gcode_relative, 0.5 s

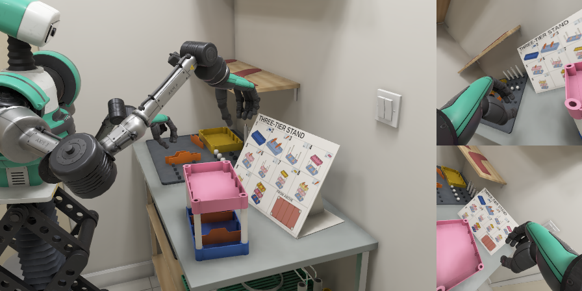R 553 -176 398, 12 11 -99, 75 64 16, 29, tips 15 25 124, 21 69 125, 4 69 125, -12 70 122, -28 72 109. L 386 166 227, 34 17 -92, -70 -61 -37, 17, tips 15 -31 124, 23 -63 125, 6 -63 125, -10 -41 66, -22 -39 59. Base. Camera 380 -1168 694, 12 93 -34, 99 -14 -4

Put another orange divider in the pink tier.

T1 G91 G1 X0.0 Y0.0 Z0.0 A0.0 B0.0 C0.0 S29.8
T2 G91 G1 X1.8 Y107.3 Z-25.3 A-5.2 B4.7 C16.2 S16.1
